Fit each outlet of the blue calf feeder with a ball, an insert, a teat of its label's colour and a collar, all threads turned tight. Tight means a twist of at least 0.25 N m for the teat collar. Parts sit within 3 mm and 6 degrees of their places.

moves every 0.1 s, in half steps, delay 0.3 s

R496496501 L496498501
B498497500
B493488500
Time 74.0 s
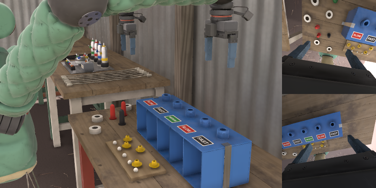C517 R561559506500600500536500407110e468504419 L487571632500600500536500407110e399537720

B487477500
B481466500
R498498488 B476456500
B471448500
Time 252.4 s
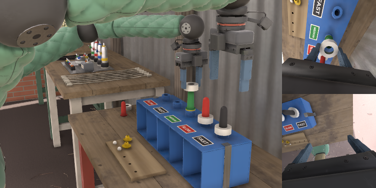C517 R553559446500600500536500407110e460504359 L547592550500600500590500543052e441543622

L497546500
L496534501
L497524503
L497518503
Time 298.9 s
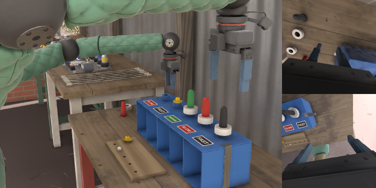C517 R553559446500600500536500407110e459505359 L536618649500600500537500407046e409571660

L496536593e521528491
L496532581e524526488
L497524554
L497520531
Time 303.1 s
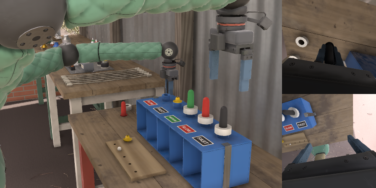C517 R553559446500600500536500407110e459505359 L536625650500600500537500407022e409574661

L499444410
L499468442
L498488481
hold
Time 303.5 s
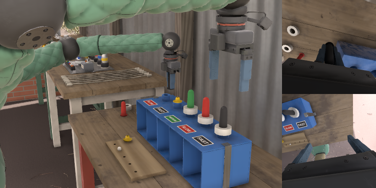C517 R553559446500600500536500407110e459505359 L536613633500600500537500407021e411568658

L497498503500500500497
L496488501
L497474500
L497460490500500500496
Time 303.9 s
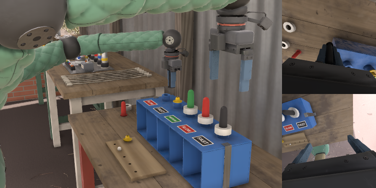C517 R553559446500600500536500407110e459505359 L536611629500600500537500407018e412566657

L498450476498500501508
L499460454
L498478432e528490477
L499494413e535496474
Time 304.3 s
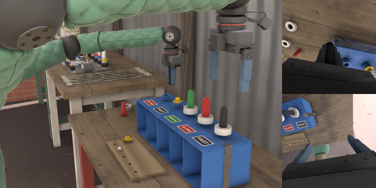C517 R553559446500600500536500407110e459505358 L536604626500600500537500407019e413563656

L499498403e538498471
L499502395e543504467
L500500392e543500465
L498502393e545502463
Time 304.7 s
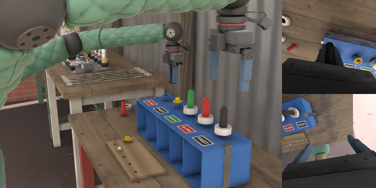C517 R553559446500600500536500407110e459505359 L536601612500600500537500407020e416561653

L498500399499500498500e547502462
L498502409e541500464
L497502427e538502467
L498506453
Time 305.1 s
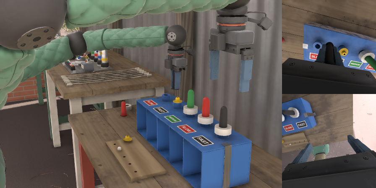C517 R553559446500600500536500407110e459505359 L537602586500600500537500407020e425559645

L497512474
L496510493
hold
hold
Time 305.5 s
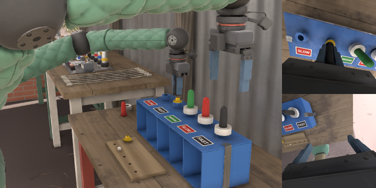C517 R553559446500600500536500407110e459505359 L537604575500600500537500407020e429559642

L497496500
hold
hold
hold
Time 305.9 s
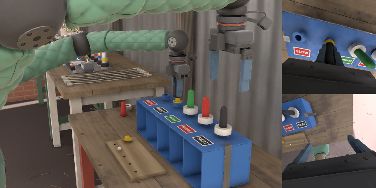C517 R553559446500600500536500407110e459505359 L537605575500600500537500407020e429560642

hold
hold
L497496503500500500510
hold
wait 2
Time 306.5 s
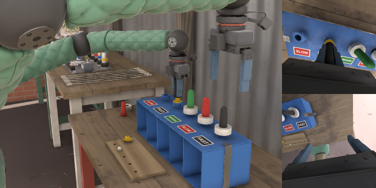C517 R553559446500600500536500407110e459505359 L537605575500600500537500407021e429560642

hold
L497498500500500500491
hold
hold
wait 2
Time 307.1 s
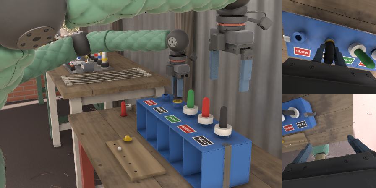C517 R553559446500600500536500407110e459505359 L537605575500600500537500407030e429560642

L498504501500500500497
L498510501
L498516501
L497522503
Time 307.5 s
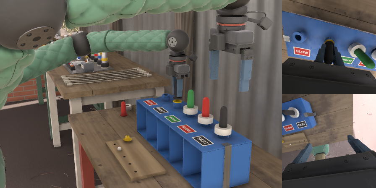C517 R553559446500600500536500407110e459505359 L537605575500600500537500407023e429560642

R498498501 L497524503
L497522503
L497522503
L497524503
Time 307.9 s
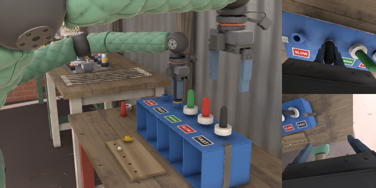C517 R553559446500600500536500407110e460505359 L537608575500600500537500407024e430561642

L497520503500500500506
L497514503500500500504
hold
hold
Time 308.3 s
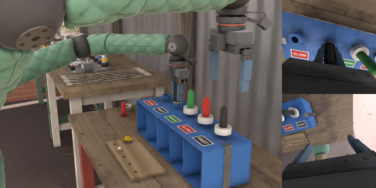C517 R553559446500600500536500407110e460505359 L537610575500600500536500407025e430562642

hold
hold
hold
L497504503
L497496503500498500517
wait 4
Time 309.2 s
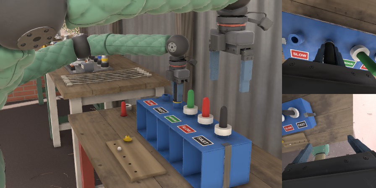C517 R553559446500600500536500407110e460505359 L537610575501600500537500407042e430563642

L497496500
hold
hold
hold
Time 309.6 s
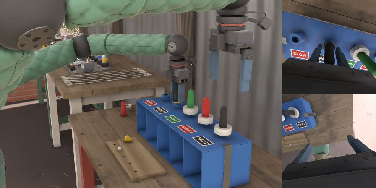C517 R553559446500600500536500407110e459505359 L537610575501600500537500407042e430562643

L496482501500500500530
L496464501
L497438500e507472484
L498420501
L496416511500500500500
L492432525
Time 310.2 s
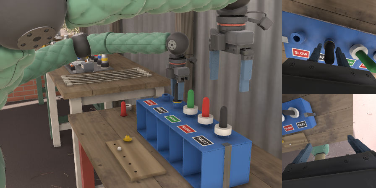C517 R553559446500600500536500407110e459505359 L537605575500600500537500407065e429559642

L485452554
L481470578e475498523
L478484593500498500500e466502531
L476494597e467510532
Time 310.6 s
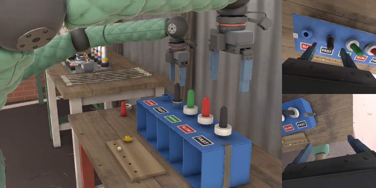C517 R553559446500600500536500407110e459505359 L536590578500600500537500407072e426553642

L476520594e468526534
L478542590e471536534
L476558591e469542535
L478556590e471540531
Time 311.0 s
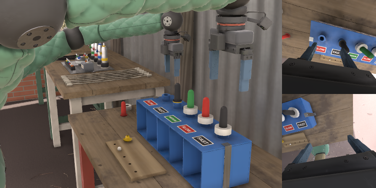C517 R553559446500600500536500407110e459505359 L532588597500600500538500407072e417554651

L476560591500498500500e470540530
L476560591e469540528
L476560591e473536524
L478558590
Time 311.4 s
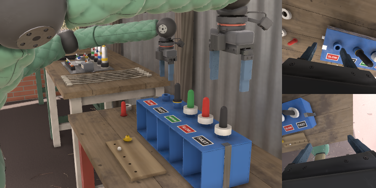C517 R553559446500600500536500407110e459505359 L528600616500600500538500407072e407562659

L478558590
L477560589
L478562590e477536516
L478562590500498500500e482528512
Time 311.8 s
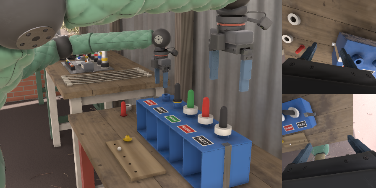C517 R553559446500600500536500407110e459505359 L523613636500600500538500408072e399569665

L477562589
L478562587
L478562587
L478560587
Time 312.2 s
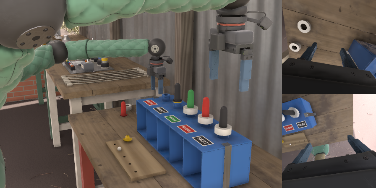C517 R553559446500600500536500407110e459505359 L519627655500600499539500408072e392575669

L481550572e497524503
L484542559
L491528536502498499500
L494520518
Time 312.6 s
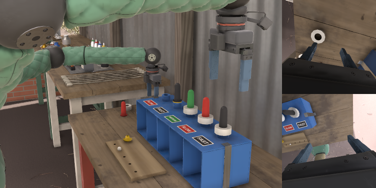C517 R553559446500600500536500407110e459505359 L515640673500600499539500408072e387582672

L498508507
hold
hold
hold
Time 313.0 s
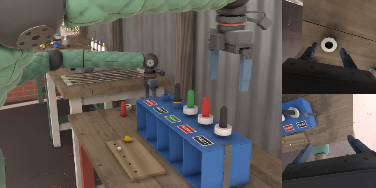C517 R553559446500600500536500407110e459505359 L513647680500600500540500408072e386584672

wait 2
L499496496
L501496494
hold
L499496498
hold
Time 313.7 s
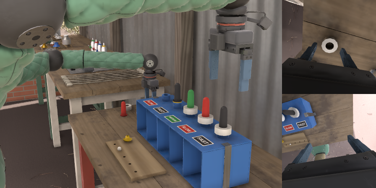C517 R553559446500600500536500407110e460505359 L513647680500600500540500408072e386584672

L497498500
L499504498500504500500
L499514498500508500500
L499522498500508500500
L497526500500508500500
L497520500
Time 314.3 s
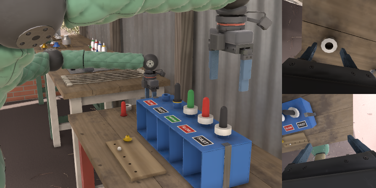C517 R553559446500600500536500407110e459505359 L513648680500600500538500408072e386584672

L497510500
L499502498
hold
L499496498500500500460
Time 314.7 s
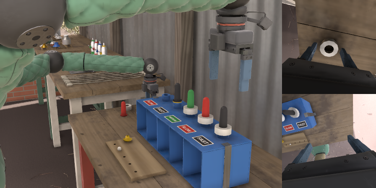C517 R553559446500600500536500407110e459505359 L513653680500600500534500406072e386587672

L499496498500500500460
L499496498500500500460
hold
L497496500500500500460
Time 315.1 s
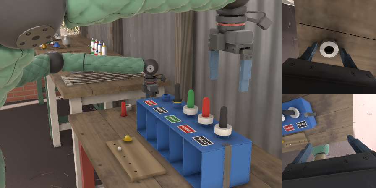C517 R553559446500600500536500407110e459505359 L513654680500600500534500406072e386587672

L499496498500500500490
L499496498500500500490
L499496498500500500490
hold
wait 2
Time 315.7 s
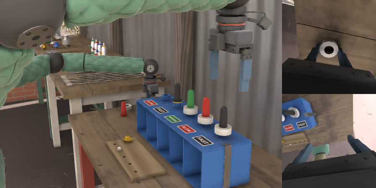C517 R553559446500600500536500407110e459505359 L513653680500600500534500406052e387587672

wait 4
L499484498500488500500e518494493
L499470496502476499500
L503452482502472499500
L505444465500472500500
L510436440500472500500
L516434422500472500500e534476485
L519434415498472501500e535472482
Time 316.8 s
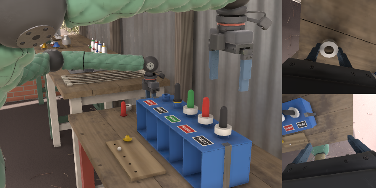C517 R553559446500600500536500407110e459505359 L514647678500600500549500413052e387583672

L519430412498472501500e540472480
L516432412500472500500e540474480
L516432412500472500500e544472477
L516432412500472500500
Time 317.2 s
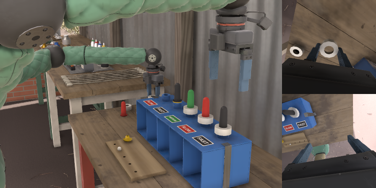C517 R553559446500600500536500407110e459505359 L517634662500600500566500425052e391577670

L517432414500472500500
L519434412500472500500
L519434412500472500500e547470469
L517438414499472498500e550468467
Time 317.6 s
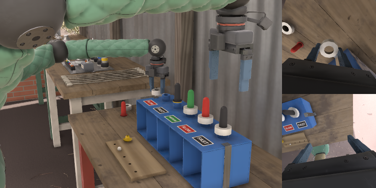C517 R553559446500600500536500407110e459505359 L521620644500600500580500440052e397570666

L516440412500472500500e551470464
L518438408498472501500e555472460
L518440411500472500500e554472459
L518440411499472498500e553470457
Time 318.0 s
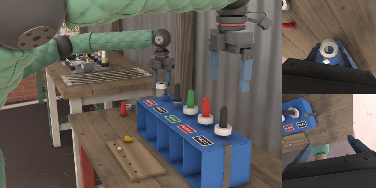C517 R553559446500600500536500407110e459505359 L526607625500600500591500458052e406562660

L518442411499472498500e553472454
L518440411500472500500e555470450
L516446409500472500500e555470447
L518464411500472500500
